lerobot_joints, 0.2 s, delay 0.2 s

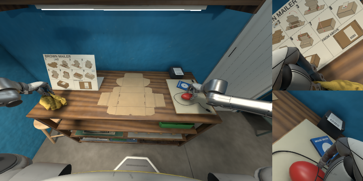R joints 44 81 -72 116 35 -43 70, 607 -394 874, 0 1 -100, 100 4 0, 32, tips 13 17 134, 16 82 135, 7 48 68, -11 47 60. L joints 35 106 -75 107 58 -10 47, 523 636 928, 7 0 -100, -100 -2 -7, 0, tips 18 -48 133, 27 -57 137, 8 -54 137, -11 -46 128. Torso joints 730. Base. Head 3 47. Camera 133 4 1428, 67 3 -74, 5 -100 0
{"right_j1.pos": 44.0, "right_j2.pos": 81.2, "right_j3.pos": -71.8, "right_j4.pos": 115.8, "right_j5.pos": 35.0, "right_j6.pos": -42.6, "right_j7.pos": 69.7, "right_grip.pos": 31, "right_thumb_x.pos": 13.2, "right_thumb_y.pos": 17.5, "right_thumb_z.pos": 133.9, "right_index_x.pos": 16.0, "right_index_y.pos": 82.2, "right_index_z.pos": 135.3, "right_middle_x.pos": 6.8, "right_middle_y.pos": 48.5, "right_middle_z.pos": 67.6, "right_ring_x.pos": -10.6, "right_ring_y.pos": 46.7, "right_ring_z.pos": 60.3, "left_j1.pos": 35.5, "left_j2.pos": 106.1, "left_j3.pos": -74.6, "left_j4.pos": 106.7, "left_j5.pos": 57.5, "left_j6.pos": -10.4, "left_j7.pos": 46.7, "left_grip.pos": 0, "left_thumb_x.pos": 18.1, "left_thumb_y.pos": -47.8, "left_thumb_z.pos": 133.4, "left_index_x.pos": 27.1, "left_index_y.pos": -57.0, "left_index_z.pos": 136.6, "left_middle_x.pos": 7.8, "left_middle_y.pos": -53.6, "left_middle_z.pos": 136.9, "left_ring_x.pos": -11.0, "left_ring_y.pos": -46.4, "left_ring_z.pos": 128.5, "t1.pos": 730.2, "forward.pos": 0.0, "left.pos": 0.0, "turn_left.pos": 0.0, "pan.pos": 2.7, "tilt.pos": 47.4}

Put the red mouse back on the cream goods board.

{"right_j1.pos": 42.3, "right_j2.pos": 79.6, "right_j3.pos": -71.4, "right_j4.pos": 114.4, "right_j5.pos": 32.5, "right_j6.pos": -43.5, "right_j7.pos": 71.5, "right_grip.pos": 16, "right_thumb_x.pos": 15.1, "right_thumb_y.pos": 46.4, "right_thumb_z.pos": 126.9, "right_index_x.pos": 19.1, "right_index_y.pos": 53.8, "right_index_z.pos": 128.1, "right_middle_x.pos": 6.8, "right_middle_y.pos": 48.5, "right_middle_z.pos": 67.5, "right_ring_x.pos": -10.6, "right_ring_y.pos": 46.8, "right_ring_z.pos": 60.3, "left_j1.pos": 27.4, "left_j2.pos": 102.7, "left_j3.pos": -70.4, "left_j4.pos": 103.2, "left_j5.pos": 42.3, "left_j6.pos": -7.3, "left_j7.pos": 59.7, "left_grip.pos": 0, "left_thumb_x.pos": 22.1, "left_thumb_y.pos": -80.8, "left_thumb_z.pos": 115.4, "left_index_x.pos": 19.1, "left_index_y.pos": -31.0, "left_index_z.pos": 124.6, "left_middle_x.pos": 4.8, "left_middle_y.pos": -39.6, "left_middle_z.pos": 128.9, "left_ring_x.pos": -11.0, "left_ring_y.pos": -47.4, "left_ring_z.pos": 129.5, "t1.pos": 730.3, "forward.pos": 0.0, "left.pos": 0.0, "turn_left.pos": 0.0, "pan.pos": 2.6, "tilt.pos": 47.4}
